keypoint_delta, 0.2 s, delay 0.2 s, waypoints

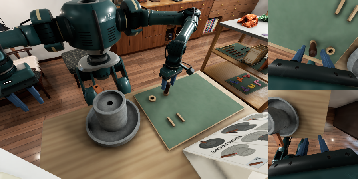R -332 308 255, 3 100 1, -75 3 -66, 34. L 172 453 491, 0 100 1, -81 1 -58, 53. Base. Camera 535, -1 70 71, 100 2 0

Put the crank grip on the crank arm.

R500500500 L500507501499501499500501498 B500500500
